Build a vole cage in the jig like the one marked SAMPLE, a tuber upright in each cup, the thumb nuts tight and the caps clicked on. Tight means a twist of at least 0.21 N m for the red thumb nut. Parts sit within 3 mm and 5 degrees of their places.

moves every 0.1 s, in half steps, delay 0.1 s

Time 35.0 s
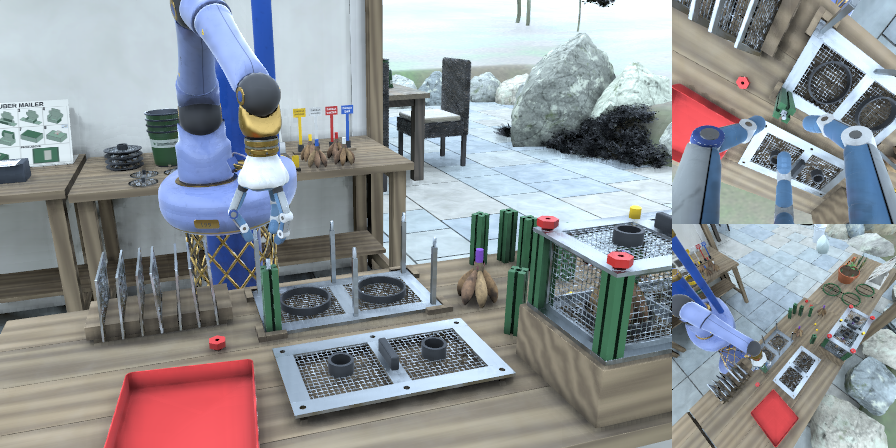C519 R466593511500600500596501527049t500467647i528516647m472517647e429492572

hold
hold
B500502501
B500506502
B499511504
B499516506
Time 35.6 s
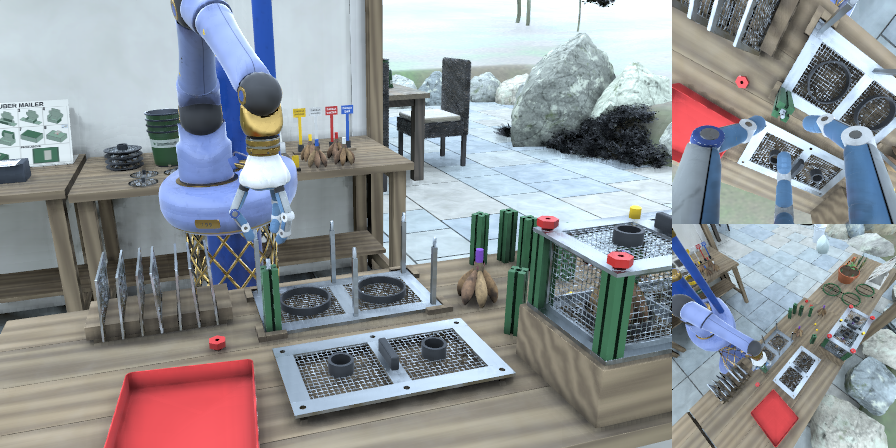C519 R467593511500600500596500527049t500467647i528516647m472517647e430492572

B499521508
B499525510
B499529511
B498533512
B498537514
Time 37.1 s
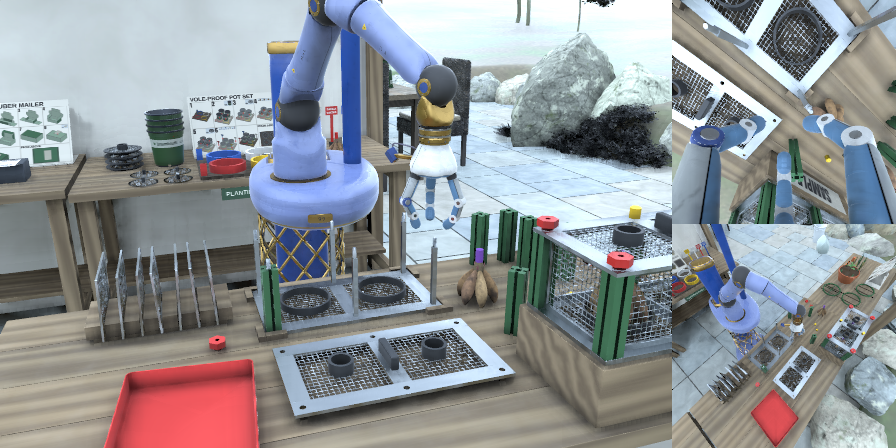C519 R548593525499600500591501542049t500467647i528516647m472517647e501492579

B496553520
B497552519
B498551519
B497548519
B497546518
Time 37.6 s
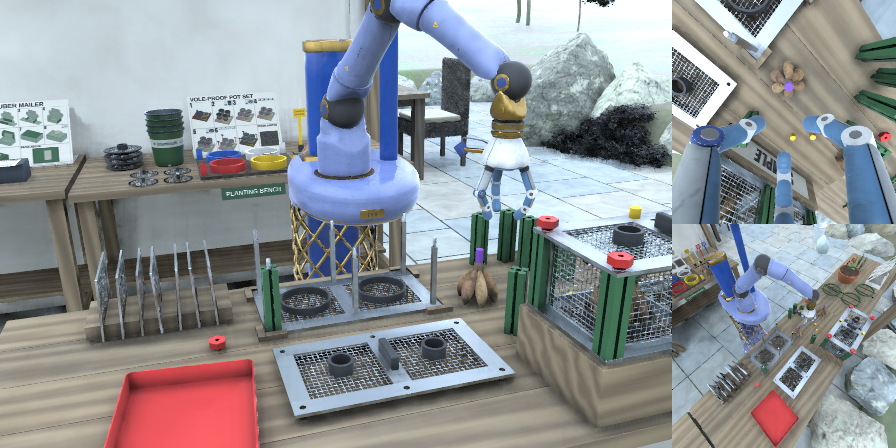C519 R584593535499600500587501549049t500467647i528516647m472517647e533492586

B498543516
B498541515
B498537514
B498533513
B498529511
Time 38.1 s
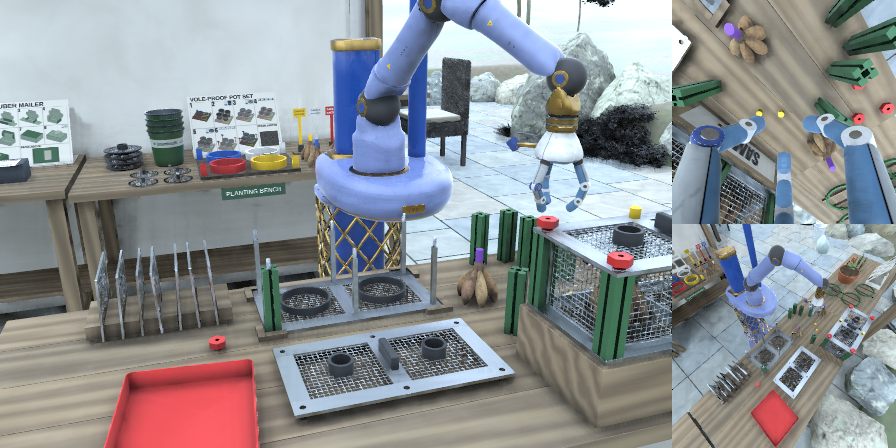C519 R612593546499600500584501554049t500467647i528516647m472517647e558492594

B499526509
B499521508
B499516506
B499511504
B500507503
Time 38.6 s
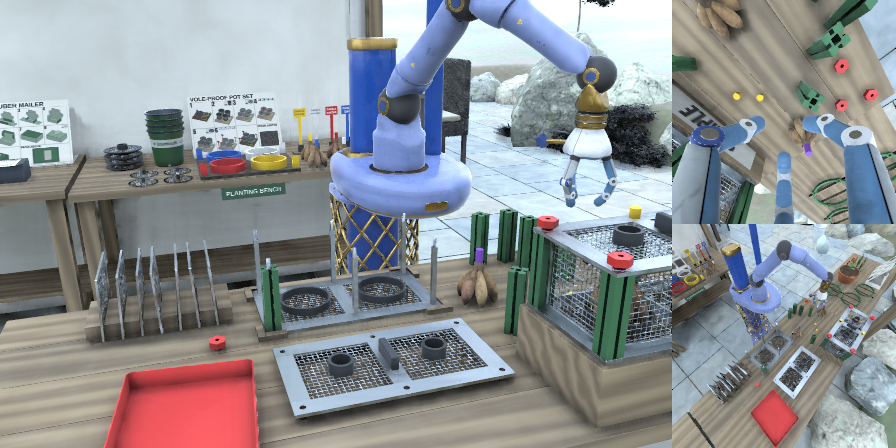C519 R628593552499600500583501556049t500467647i528516647m472517647e572492599

hold
hold
hold
R500500500
hold
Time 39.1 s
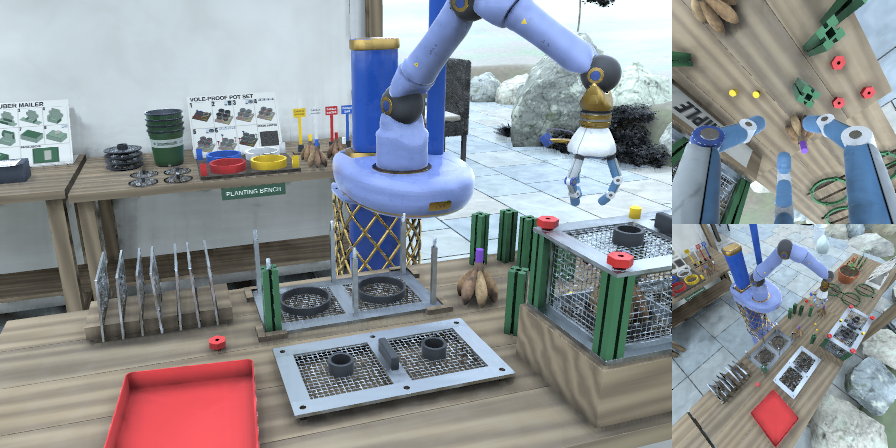C519 R630593553500600500582501557049t500467647i528516647m472517647e574492599

hold
R522500500t500502500i499499500m501499500
R548504499t500501500
R572518499t500509498i490494497m510494497
R584532498t500502500i498499500m502499500
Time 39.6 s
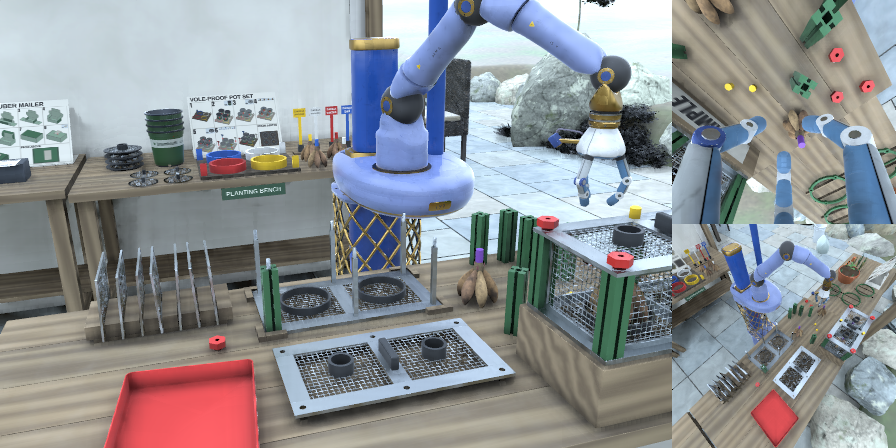C519 R636594553499600500582501557047t500469647i528516646m472516647e577495598

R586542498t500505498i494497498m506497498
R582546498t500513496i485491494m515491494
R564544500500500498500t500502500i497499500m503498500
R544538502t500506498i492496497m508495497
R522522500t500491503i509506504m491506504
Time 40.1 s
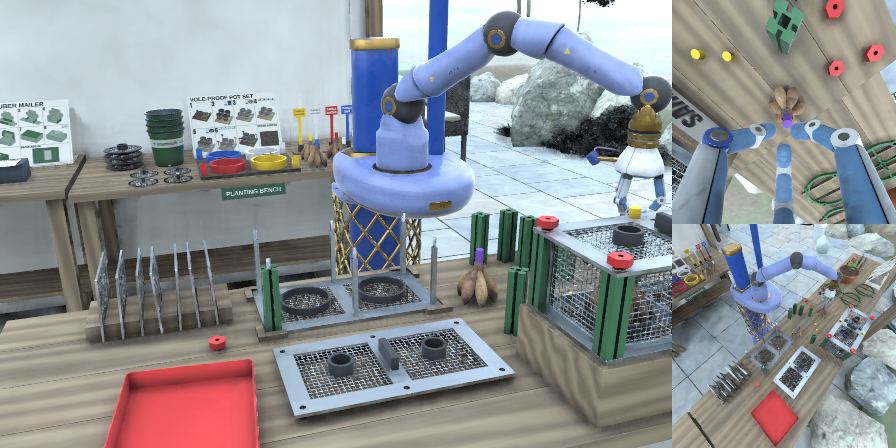C519 R656605553499600501582501557022t500479644i516509643m484509643e592511594

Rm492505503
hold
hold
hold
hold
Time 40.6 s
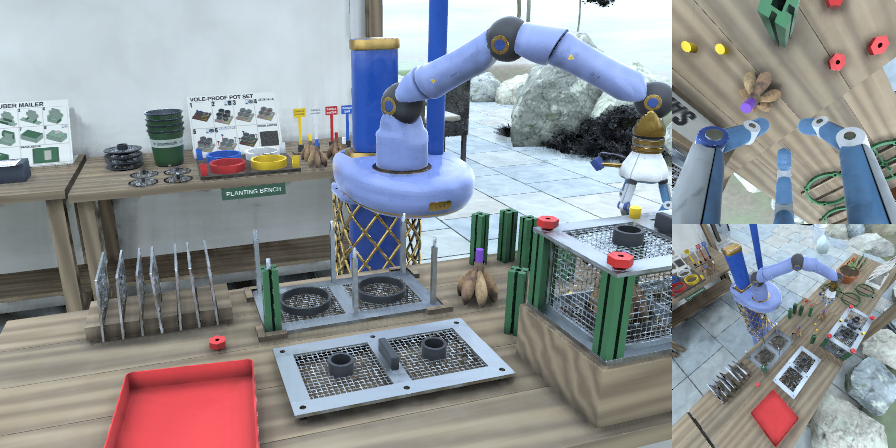C519 R658606553500600500582500557039t500472647i523514646m476514646e594514594

hold
hold
hold
R489490491
R476482478
R460486464
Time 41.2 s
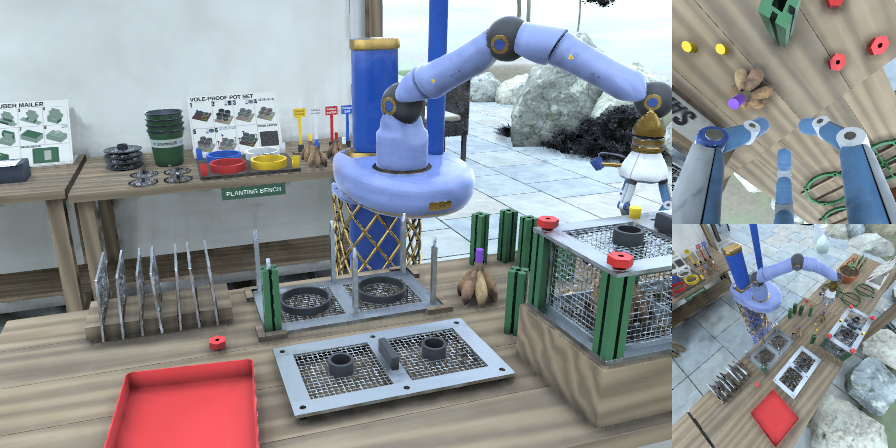C519 R657606552500600500582500557039t500472647i524514646m476514647e594513594

R452496456
R458510464
R471518475
R487514487
hold
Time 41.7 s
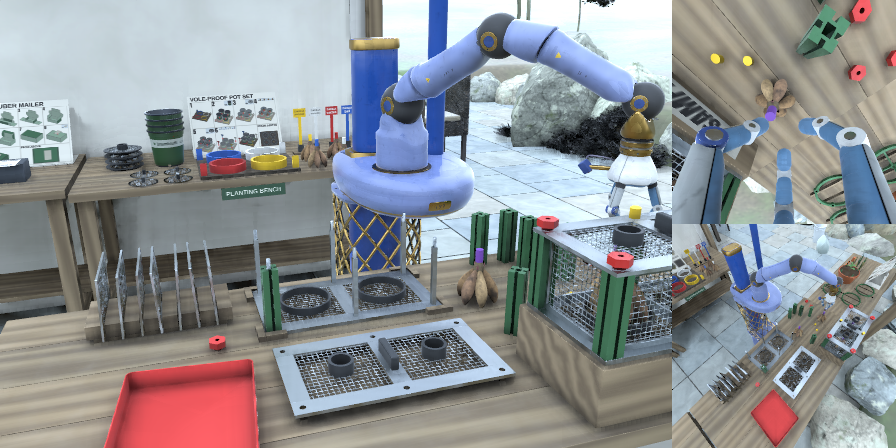C519 R647606543500600500582500557039t500472647i524514646m476514647e588512589

hold
hold
hold
R491516493
R483532486
R485542485
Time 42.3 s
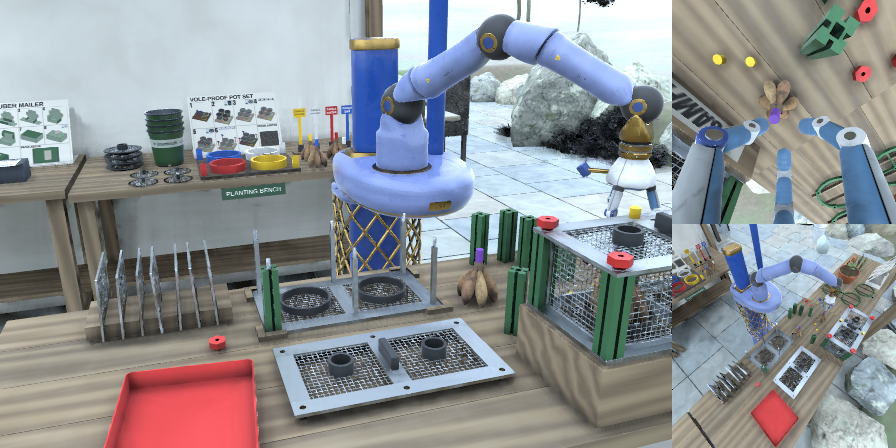C519 R646608542500600500582500557039t500472647i524514646m476514647e588513589

R489542491
R496538496
R498534498
R500520500
hold
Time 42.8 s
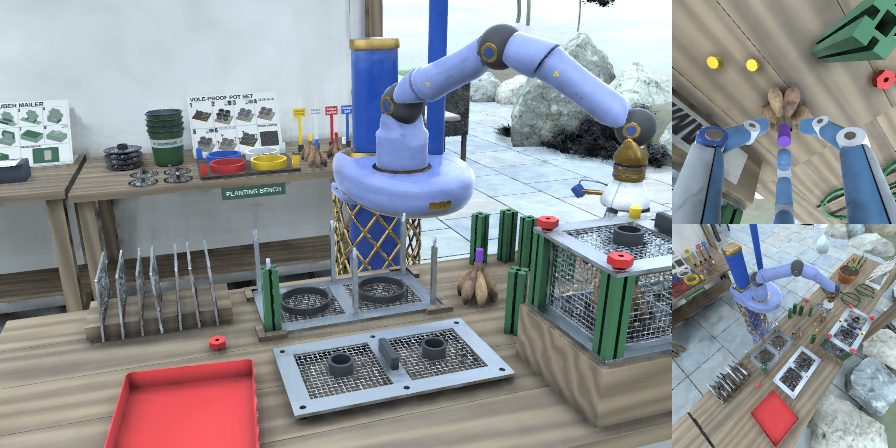C519 R644618540500600500582500557039t500472647i524514646m476514647e588518586

hold
hold
hold
R498500500
Rt500503500i498498500m502499500
Rt500509500i493496500m507496500
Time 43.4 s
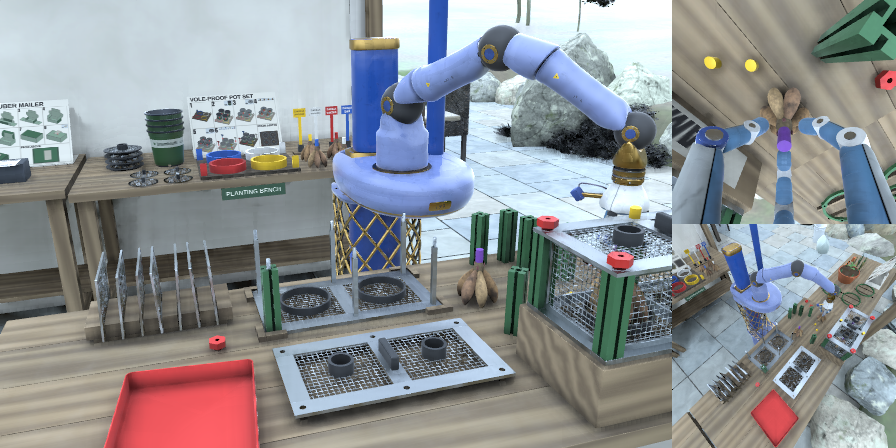C519 R644619540500600500582500557039t500472647i524514646m476514647e588518586

Rt500512500i490494500m510494500
Rt500512500i490494500m510494500
Rt500504499i497498499m503498499
Rt500508496i490494495m510494495
Rt500517491i479488486m522487486
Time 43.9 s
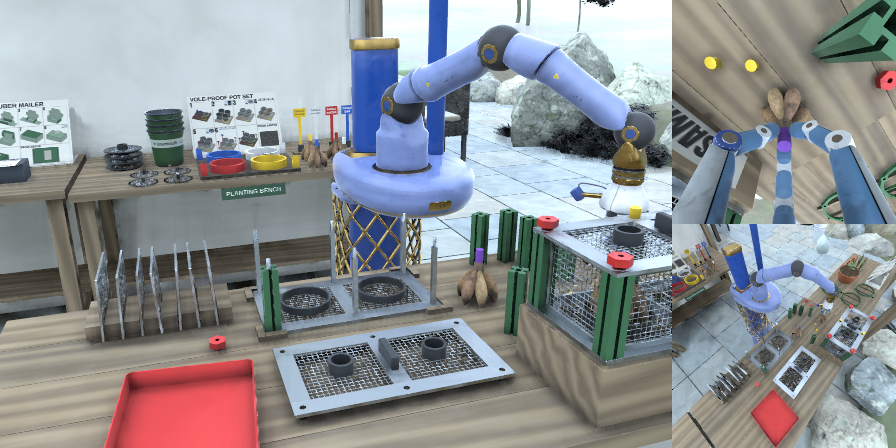C519 R644619540500600500582500557016t500485646i514508646m486508646e588518586

Rt500525485i470482477m531482476
Rt500521488i473485481m527485480
Ri473486480
Rt500521487m528484479
Ri472486479
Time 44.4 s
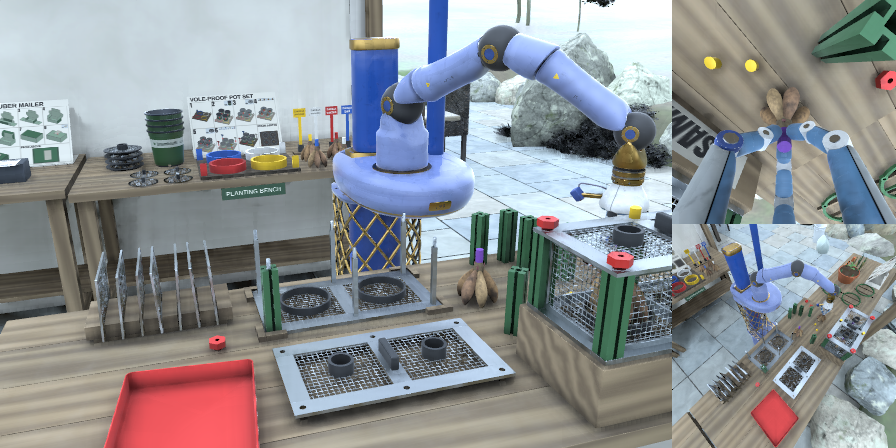C519 R644619540500600500582500557009t500489645i511506645m488507645e588518586

Rt500522487i472485478m529483478
Rt500522486i471485477m529483476
Rt500523486m530483476
Rt500523485i470484476m530482475
hold
R500496500
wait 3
R494476501
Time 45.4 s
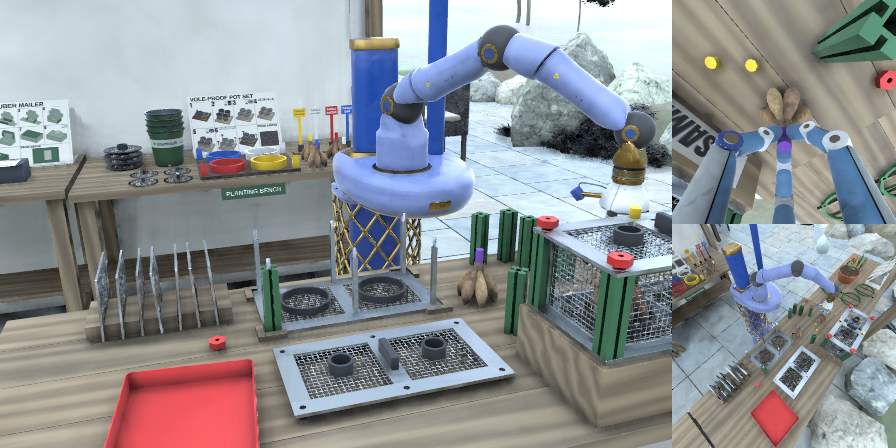C519 R644619540500600500582500557008t500489645i511506645m488507645e588518586

R482450502
R454432504i469485475m531482474
R426432507
R406436505
R396440506
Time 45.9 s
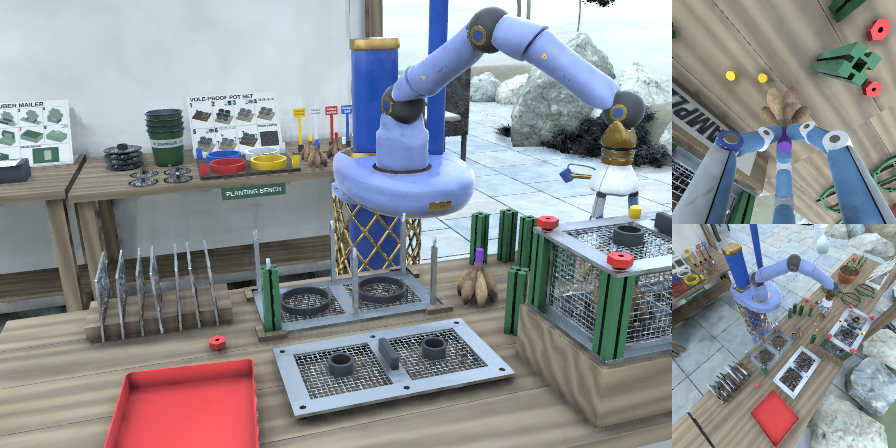C519 R635607541500600500582500557008t500489645i511506645m488507645e581507588

R392446506
R394450506
R392452506
R392454508
R390456509502500500500
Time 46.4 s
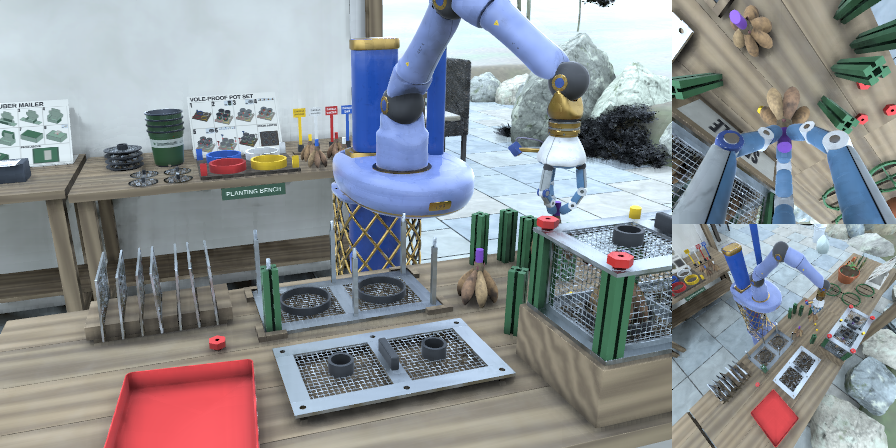C519 R608594542500600499582500557008t500489645i511506645m488507645e562490596

R388458507
R388460507
R390460507
R388462507
R386466509
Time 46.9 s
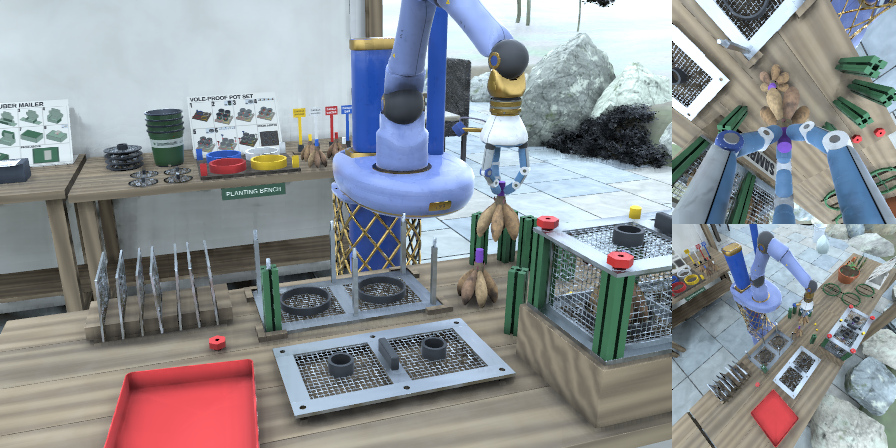C519 R579583544501600499582500557008t500489645i511506645m488507645e548480608

R386474509
R384480507i469486476
R386492507
R386504507
R390522507502500500500
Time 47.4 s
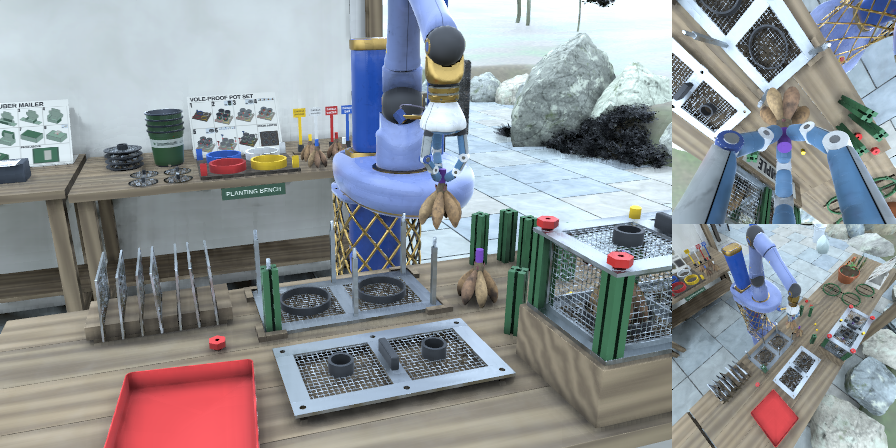C519 R549577546501600499582500557008t500489645i510506645m488507645e540475617

R396542506
R414568506
R436586504
R460596504
R478594502
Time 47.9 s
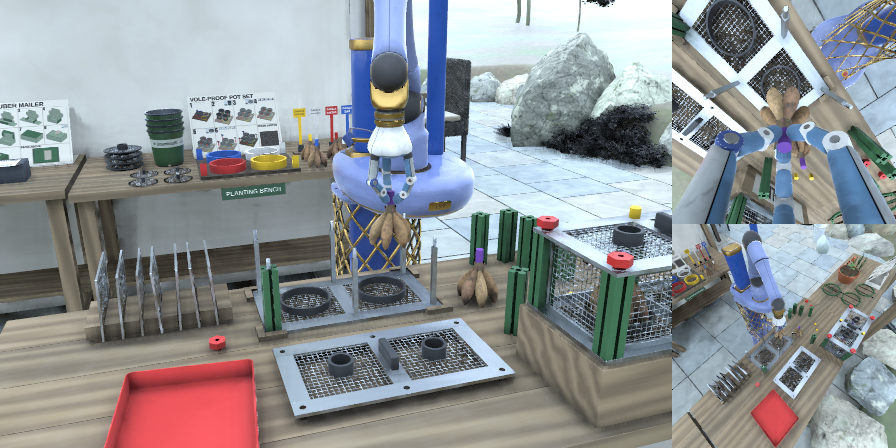C519 R525591547501600501582499557008t500489645i510506645m488507645e531479611

R492576501
R498552500498500502500
R502526500
R502508500
hold
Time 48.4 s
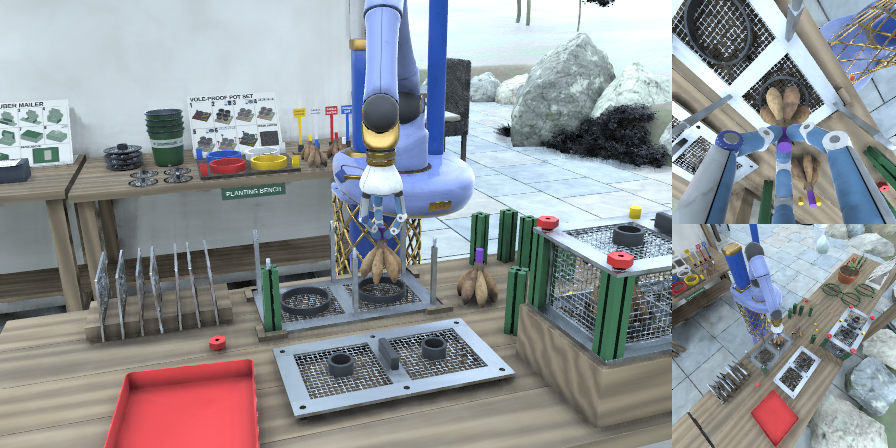C519 R522608548500600500582499557008t500489645i510506645m488507645e528485601

hold
Ri469486476m532483474
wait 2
R498510502
R496520502
R496526500
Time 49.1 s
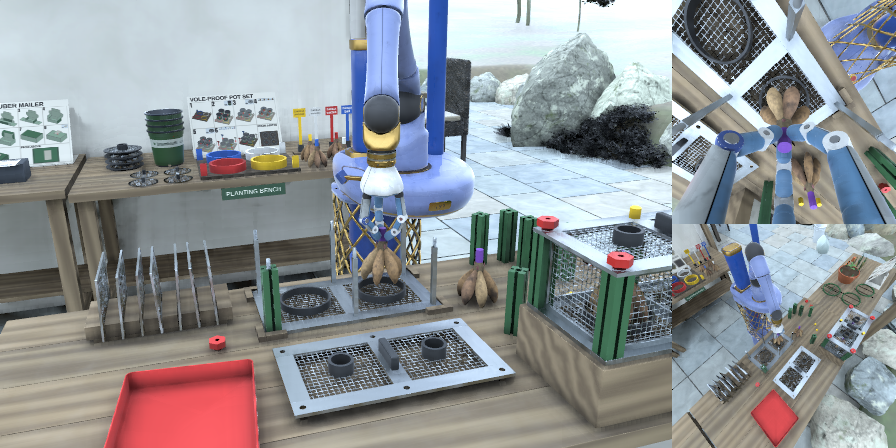C519 R522609548500600500582500557008t500489644i510506645m488507645e528485601

R498528500
R500530500
R500526500
R500516500
Rt500517490i476489483m526487481
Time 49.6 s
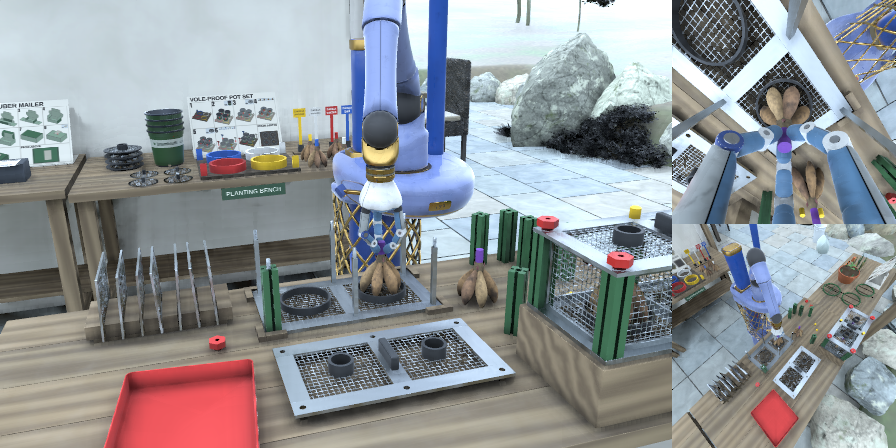C519 R521617548500600500582500557008t500489644i510506645m488507645e526489596

Rt500506497i491496495m510495495
Rt500499500i500500501m499500500
Rt500499500i501501500m499500500
Rt500498500i501501500m499501500
Rt500498500i501501500m499501500
Rt500494500i505503500m495503500
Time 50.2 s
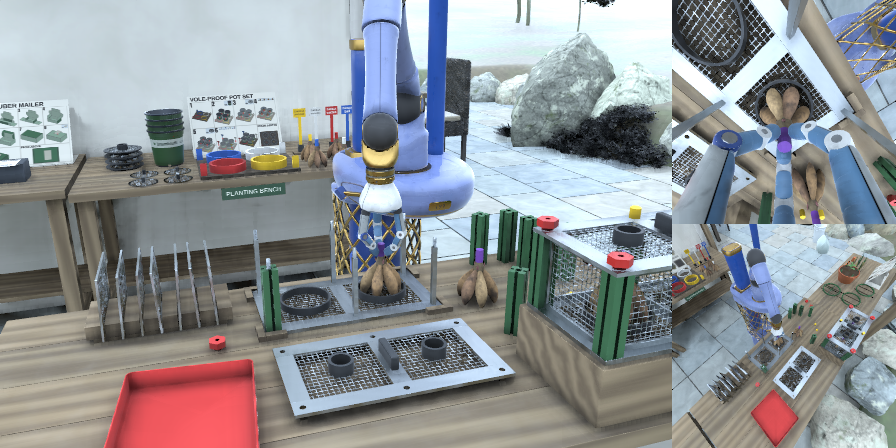C519 R521617548500600500582500557013t500486645i513507645m486508646e526489595

Rt500489501i509506501m491505501
Ri509505501m492504501
hold
Rm498501500
Rt500499500
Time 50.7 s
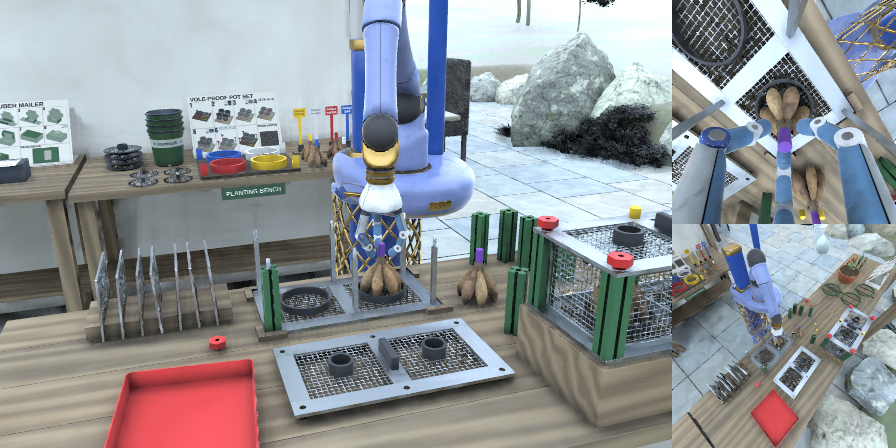C519 R521617548500600500582500557035t500475646i522513646m478513647e526489595

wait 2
R502474500t500493500i505503500m495503500
R510448501t500489500i509505500m491505500
R541444508m492505500
R578456513i505503500e547472532
R598470515
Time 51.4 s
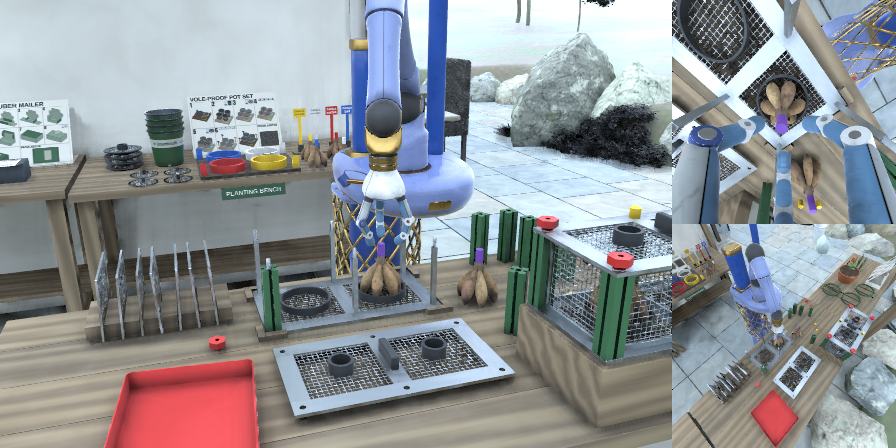C519 R525609548500600500582500557052t500465646i529517647m471517646e529485601

R604480514
R604486516t500500501
R608488516
R608490516
R606494516
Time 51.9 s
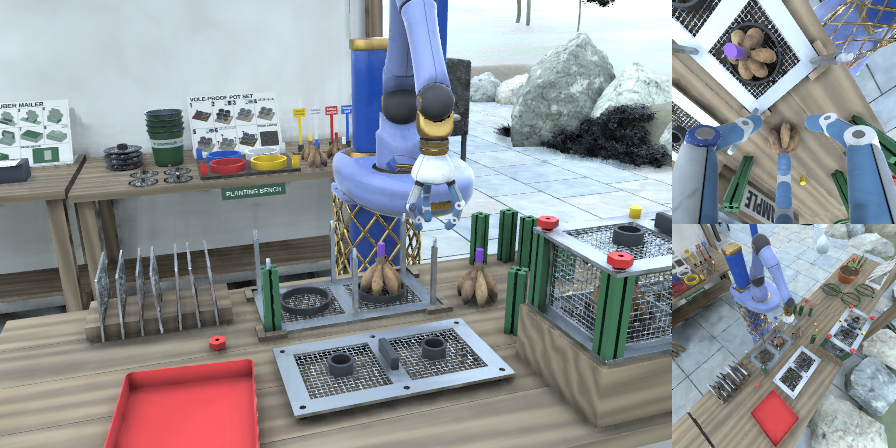C519 R552604552500600500582500557056t500464647i531518647m469518647e542480606

R606494516
R606494516
R606494516
R606496518500498500500
R606496516
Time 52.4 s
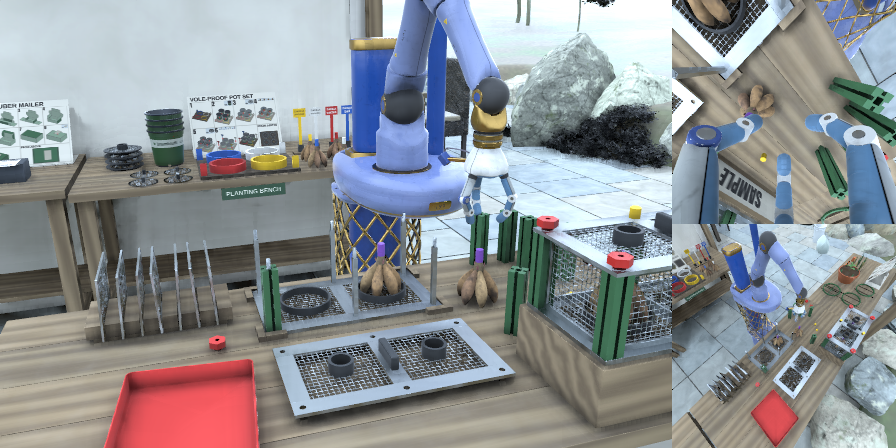C519 R580602557500600500582500557056t500464647i531518647m469518647e553481606

R606496516
R606498516
R606498518
R606500516
R602502516
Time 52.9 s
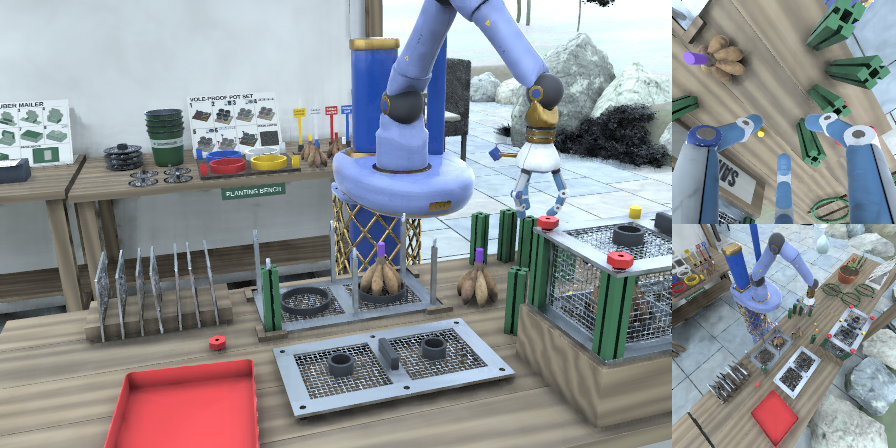C519 R608601561499600500582500557056t500464647i531518647m469518647e565485605

R586506514e550524497
R563510510
R535508505
R510502501
hold
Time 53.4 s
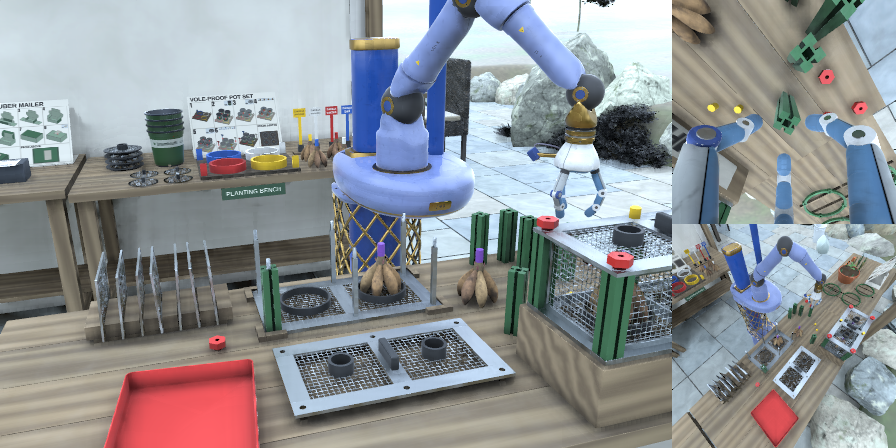C519 R627603565499600501582500557056t500464647i531518647m469518647e576491603

hold
hold
R500520500500496500500
R502540502500494500500
R504548502
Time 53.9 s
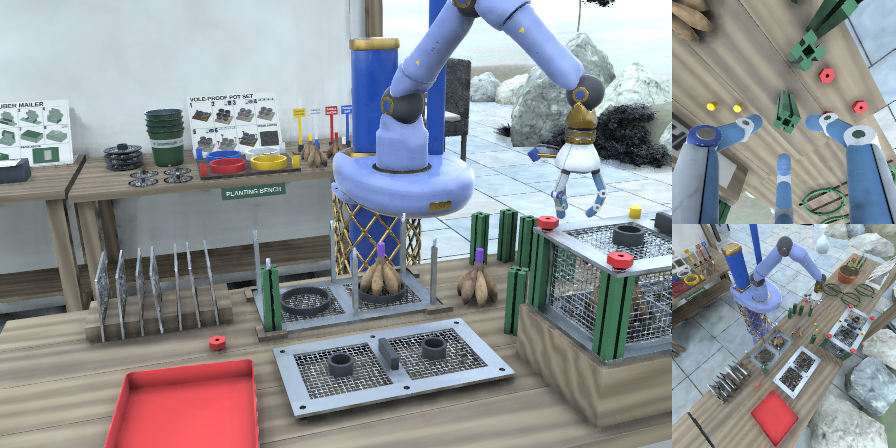C519 R628604565500600500581500558056t500464647i531518647m469518647e577491603

R502544502498498500500
R500540502
R498536502
R498522500
hold
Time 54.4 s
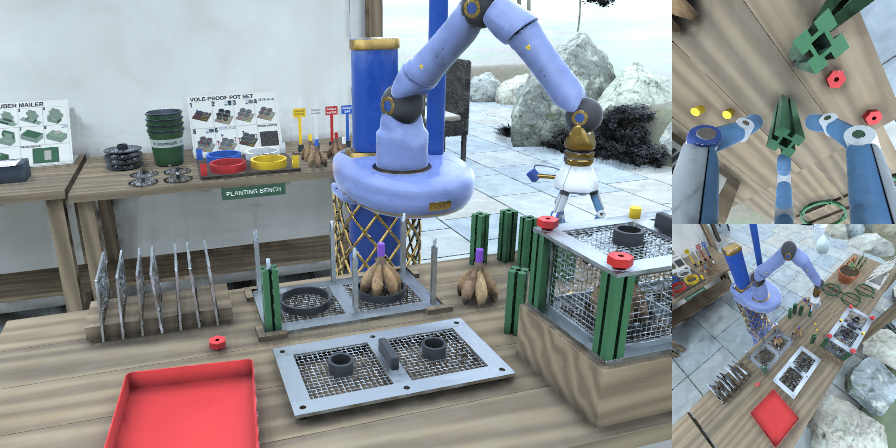C519 R628616565500600500580500560056t500464647i531518647m469518647e581496599

hold
Rt500504500i498499500m502499500
Rt500509500i493496500m507496500
Rt500513500i490494500m510494500
Rt500508500i490494500m510494500
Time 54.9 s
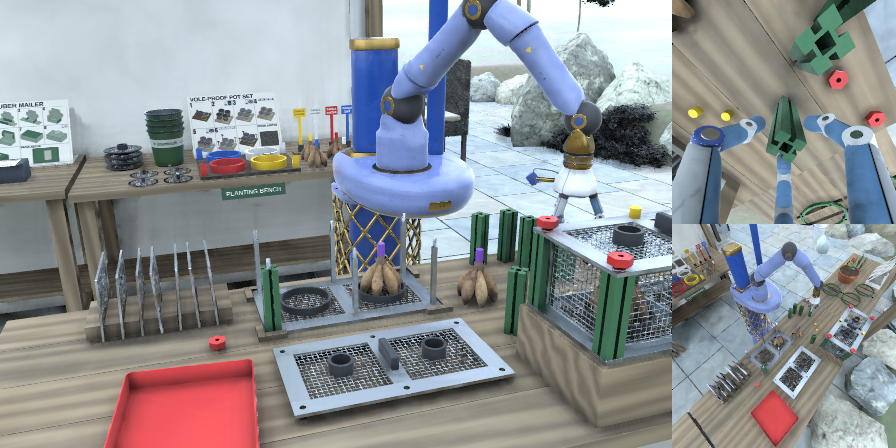C519 R628617565500600500580500560047t500470647i528516647m472516647e581497599

Rt500506500i495497500m504497500
Rt500503500i496498500m504498500
Rt500506498i494497497m506497497
Rt500511495i486493493m514493493
Ri486493493
Rt500507497i489495495m511495495
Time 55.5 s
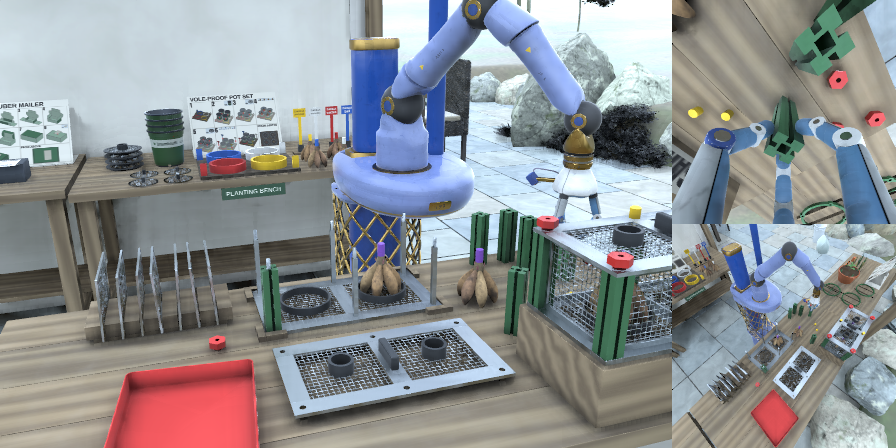C519 R628617565500600500580500560029t500479646i521511646m479511646e581497599

Rt500510496i484492493m515492493
Rt500512494i482491491m517491491
Rm518491491
R500496500
R494480497500508500500i482491491
R481460494500520500500i481491490m519490490
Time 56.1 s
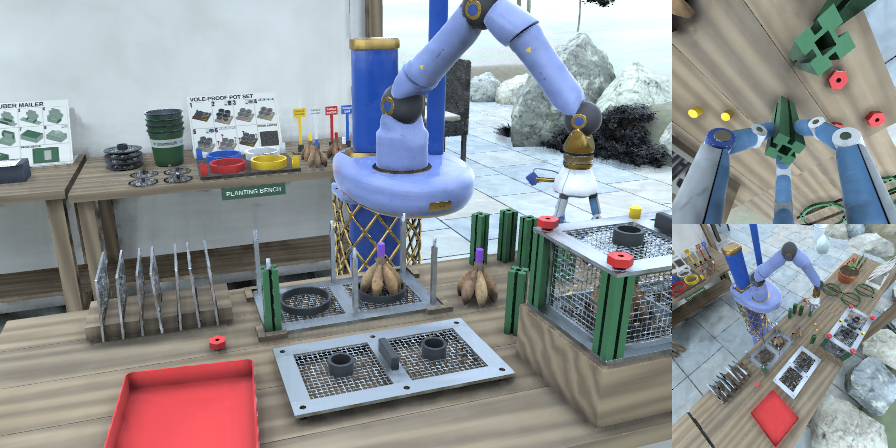C519 R628617565500600500580500560027t500481645i520511646m480511646e581497599

R454448482500542500500t500512495i480491490
R429444473500564500500
R412446466500576500500
R408448465500580498500
R406448465502582500500
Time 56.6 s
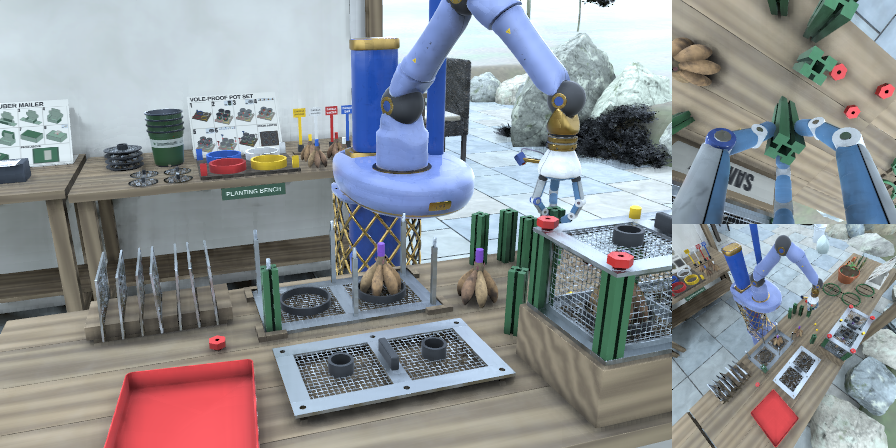C519 R615604560500600500598500521027t500481645i520511646m480511645e572488604

R406448465502582500500t500511495i482491491m519492491
R406450463500580500500
R406452463500580500500
R406452463502580502500t500510495i482493491m517492491
R406452463502580502500
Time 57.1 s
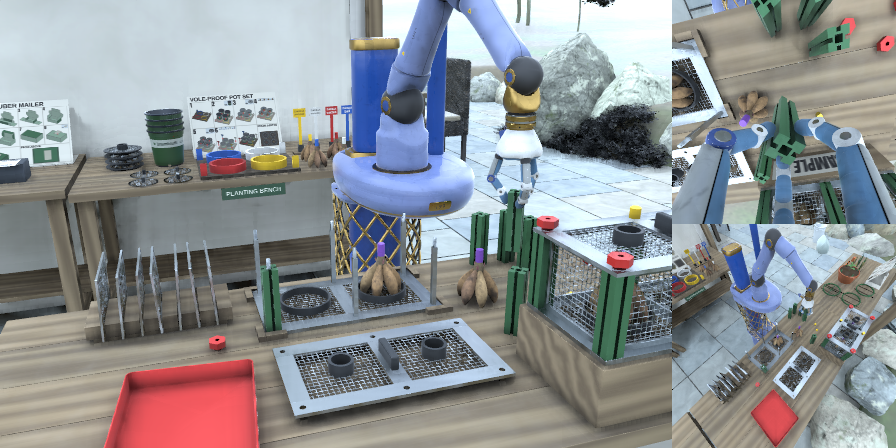C519 R590591550502600499586498449027t500481645i520511646m480511645e561481610

R406452463500580500500
R404452465500576500500
R404454465500560500500t500510495i481492490m519492491
R406456463500540502500
R408462465500520502500
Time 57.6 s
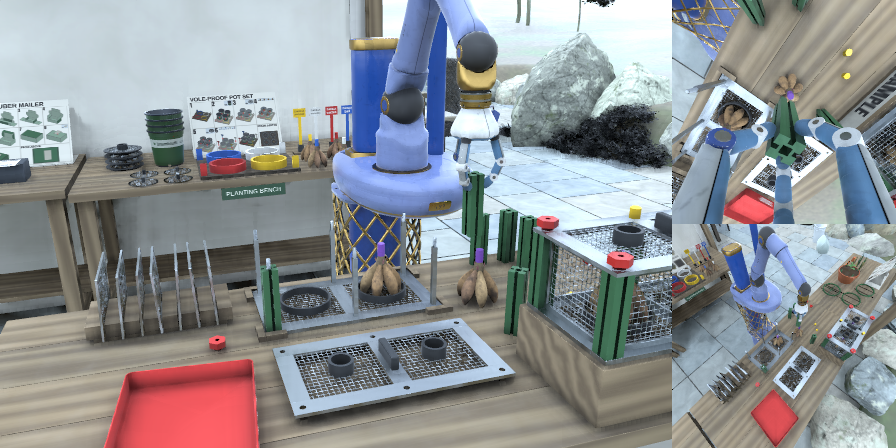C519 R565579541502600499535499406026t500482645i520511646m480511645e554478612

R417470468t500511495i480492490m520492490
R442490477
R469506489500500500500
R490510497
hold
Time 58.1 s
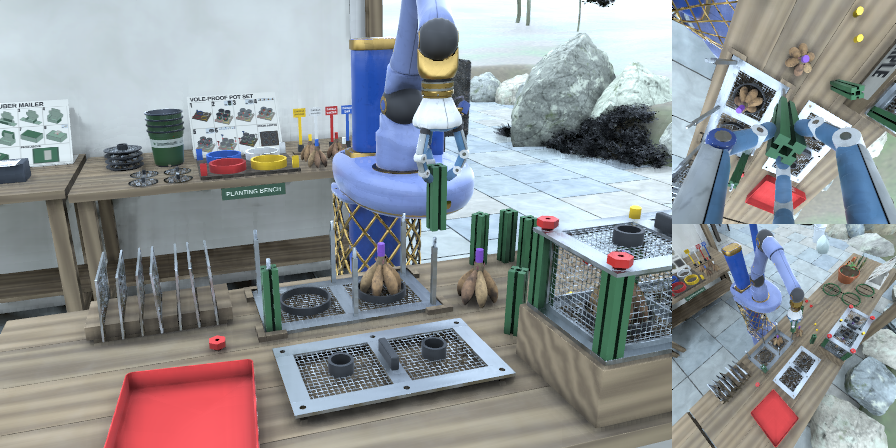C519 R547574534502600499527499404026t500482645i520511646m480511645e549479609

R500500500500500502500
hold
hold
R502508502
R504516502498500502500
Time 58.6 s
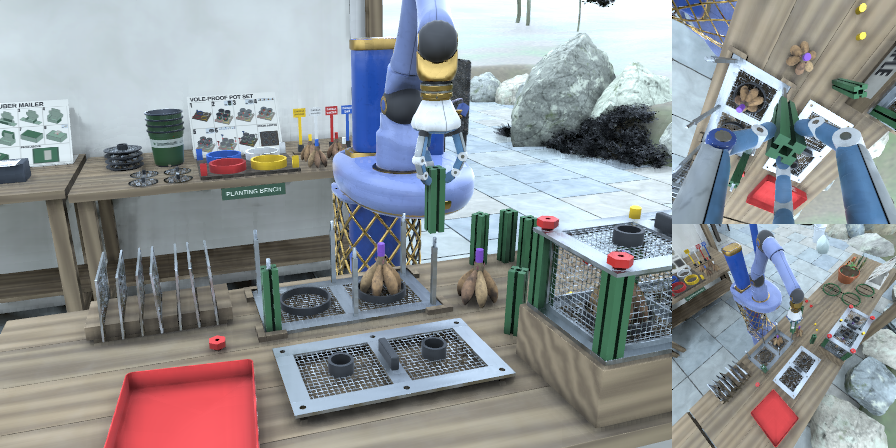C519 R547574533501600500527499404026t500482645i520511646m480511645e549480608

R504522502t500510495i479493490m521493490
R502524502
R500528500
R498530500
R500528500e509506489
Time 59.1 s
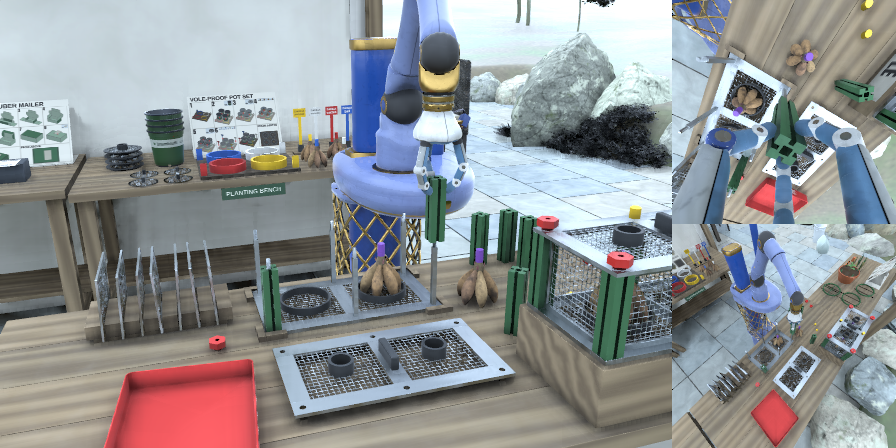C519 R547580534500600499527499404026t500482645i520511646m480511645e550481607

R500524500i478493489e509506491
R500516500
hold
Rm522492489
hold
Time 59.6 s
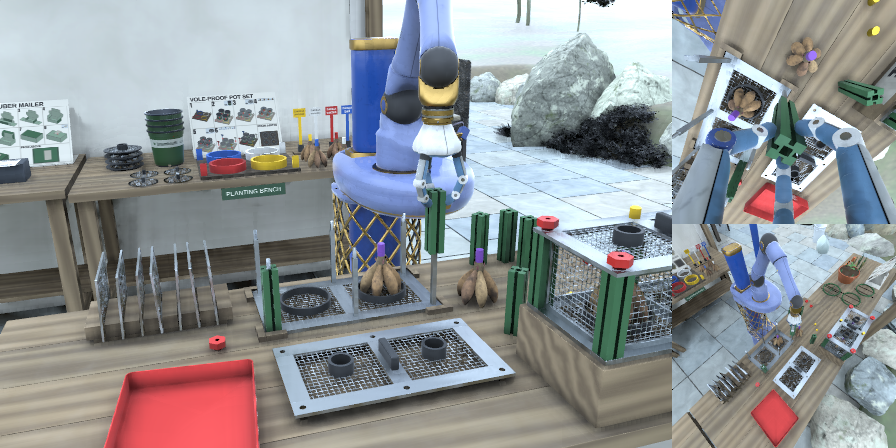C519 R547586534500600499527499404026t500482645i520511646m480511645e552482604

hold
R500528500
R500560500
R500586498
R500598500
R500590500
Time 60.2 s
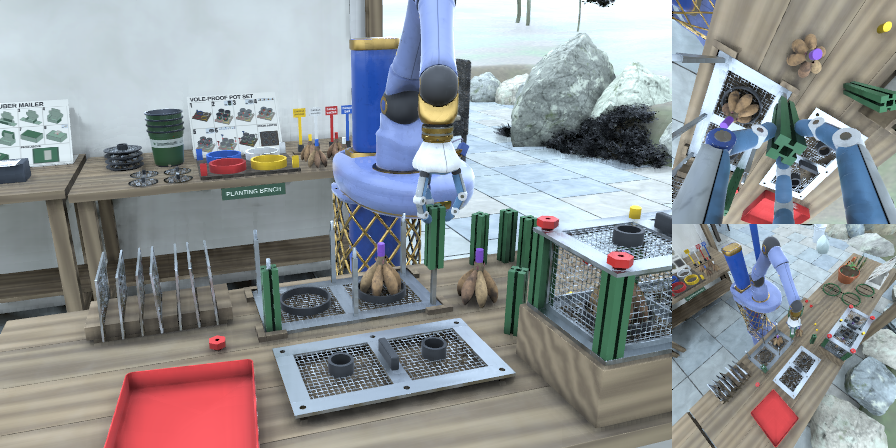C519 R547597534500600499527499404026t500482645i520511646m480511645e552485599

R500574500
R500554500
R500540498t500510496i477493488m523493489
R500520498
R500506500t500508497i483493492m517493492
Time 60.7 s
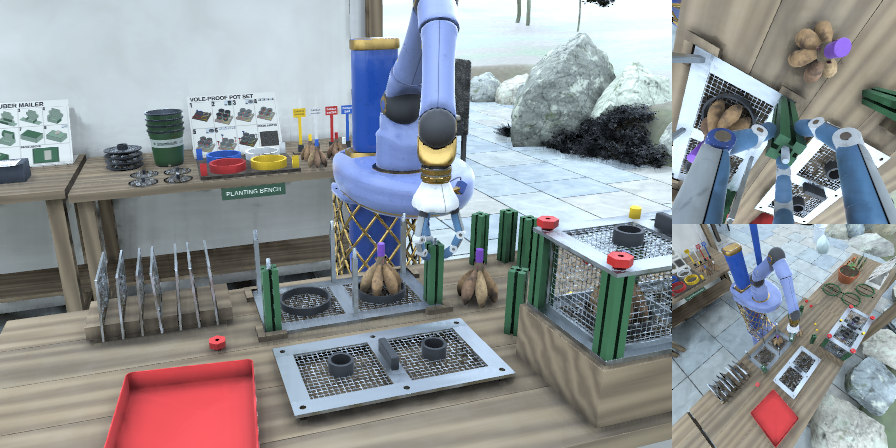C519 R547615534500600499526499404026t500482645i520511646m480511645e553493590

Rt500503499i494498498m506498498
Rt500499500i501500500m499500500
Rt500499500i501501500m499501500
Rt500498500i501501500m499501500
Rt500498500i501502500m499501500
Rt500492500i504504500m495504500
Rt500489501i508506501m492506501
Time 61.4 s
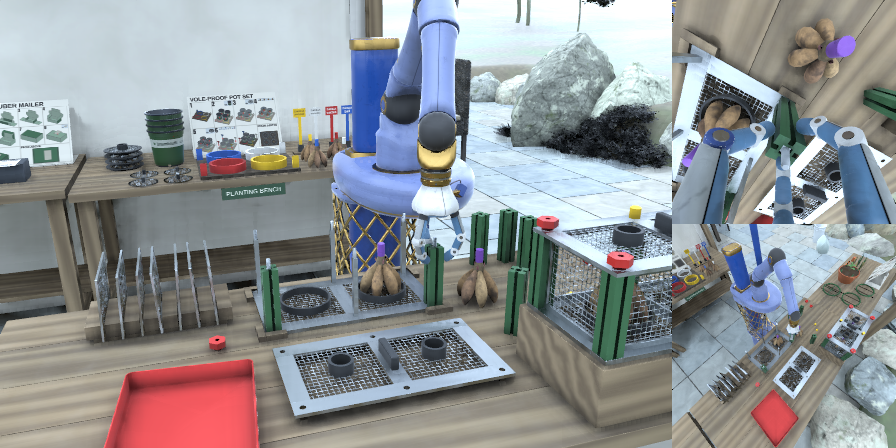C519 R547616534500600499526499404031t500479645i522512646m477512646e553493589

Ri506504501m494504501
Rt500494501m497502501
hold
hold
R500474500
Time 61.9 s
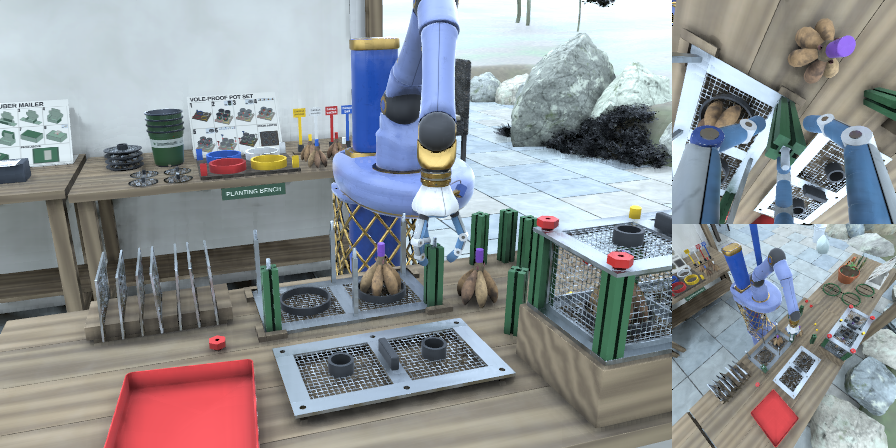C519 R547616534500600499526499404050t500468646i529517647m471516647e553493589

R504448498500502500500t500497500i502501500m498501500
R519438486500510500500
R535444469500522500500t500497500i502501500
R558462450502534500500m499501500
R573480441502540500500
